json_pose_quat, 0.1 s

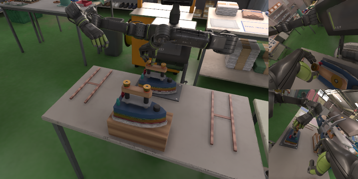R 438 -301 253, -3 20 -98, 33 93 18, 20, tips 16 22 106, 17 71 107, 6 44 74, -10 41 66, -22 39 59. L 357 -63 179, -1 1 -100, 61 80 0, 32, tips 16 -23 124, 24 -69 125, 7 -70 125, -10 -40 58, -22 -41 52. Base. Camera 1165 142 667, -72 -26 -64, -34 94 0
{"right": {"position": [0.438, -0.301, 0.253], "rotation": [0.032, -0.163, -0.981, -0.096], "gripper": 0.020, "thumb": [0.016, 0.022, 0.106], "index": [0.017, 0.071, 0.107], "middle": [0.006, 0.044, 0.074], "ring": [-0.010, 0.041, 0.066], "little": [-0.022, 0.039, 0.059]}, "left": {"position": [0.357, -0.063, 0.179], "rotation": [0.006, -0.319, -0.948, -0.003], "gripper": 0.032, "thumb": [0.016, -0.023, 0.124], "index": [0.024, -0.069, 0.125], "middle": [0.007, -0.070, 0.125], "ring": [-0.010, -0.040, 0.058], "little": [-0.022, -0.041, 0.052]}, "base": [0.000, 0.000, 0.000]}

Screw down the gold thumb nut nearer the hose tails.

{"right": {"position": [0.438, -0.302, 0.253], "gripper": 0.021, "index": [0.016, 0.071, 0.107], "middle": [0.006, 0.044, 0.073], "little": [-0.021, 0.039, 0.059]}, "left": {"position": [0.357, -0.063, 0.180], "rotation": [0.003, -0.096, -0.995, -0.006], "thumb": [0.016, -0.022, 0.124], "index": [0.024, -0.070, 0.125], "ring": [-0.010, -0.040, 0.062], "little": [-0.021, -0.040, 0.056]}}
